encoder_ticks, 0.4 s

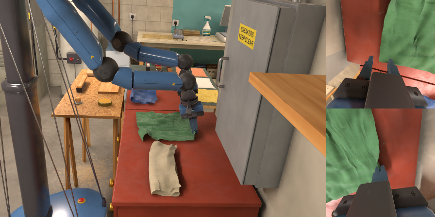R joints -4 28 61 -1 -75 -86, 655 -180 947, 24 0 -97, 97 -1 24, 2. L joints -21 39 47 -4 -78 -69, 652 7 975, 17 0 -99, -99 1 -17, 42. Torso joints 844. Base. Camera 418 -1292 1530, 8 91 -40, 100 -6 6
2004,2370,2740,2040,1195,1072,2,1805,2495,2588,2007,1164,1265,42,844,0,0,2048

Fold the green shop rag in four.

2004,2365,2794,2040,1145,1072,0,1805,2487,2649,2008,1112,1262,42,822,0,0,2048
